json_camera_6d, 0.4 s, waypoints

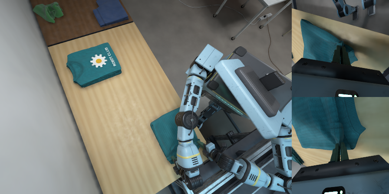R 179 402 910, -31 -13 94, 34 91 24, 5. L 370 320 964, -36 -21 91, 32 89 33, 4. Base. Camera 1005, 12 -32 -94
{"right": {"position": [0.179, 0.402, 0.910], "rotation": [0.887, -0.396, 0.237, 0.342, 0.909, 0.238], "gripper": 0.005}, "left": {"position": [0.370, 0.320, 0.964], "rotation": [0.878, -0.407, 0.252, 0.318, 0.889, 0.329], "gripper": 0.004}, "base": [0.000, 0.000, 0.000]}

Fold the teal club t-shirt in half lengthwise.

{"right": {"position": [0.179, 0.402, 0.909], "rotation": [0.887, -0.396, 0.238, 0.340, 0.908, 0.245], "gripper": 0.020}, "left": {"position": [0.369, 0.319, 0.962], "rotation": [0.882, -0.400, 0.251, 0.312, 0.892, 0.327], "gripper": 0.019}, "base": [0.000, 0.000, 0.000]}
